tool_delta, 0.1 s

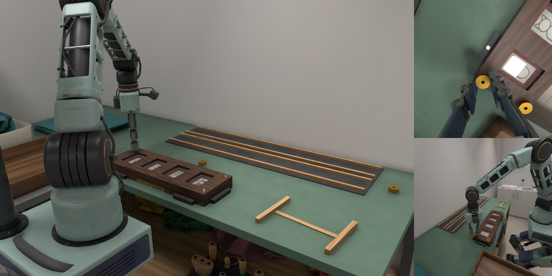R -259 451 1188, 0 100 1, 20 1 -98, 24. Base. Camera 512, -1 35 94, 100 3 0

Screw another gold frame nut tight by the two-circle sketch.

R499499500499500555495
